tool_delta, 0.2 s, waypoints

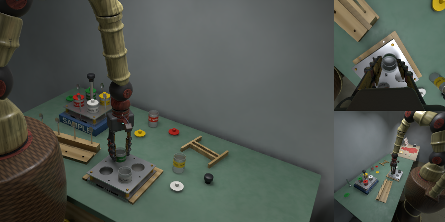R -118 820 1075, 0 100 0, 88 0 48, 47. Base. Camera 896, 4 50 87, 100 -8 0

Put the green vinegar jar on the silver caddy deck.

R500500501500499500512 B500500500
